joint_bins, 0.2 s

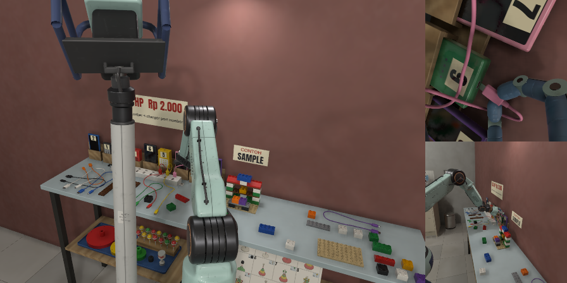R joints -19 43 92 -142 32 163, 725 172 139, 90 -3 -43, 42 -19 89, 66, tips 0 -97 138, 12 4 128, -12 5 129. Torso joints 282. Base. Camera -644 -75 829, 91 12 -39, 14 -99 4

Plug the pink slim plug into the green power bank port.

129 129 129 126 129 130 90 128 128 128 128 128 128 128 128 128 128 128 128 128
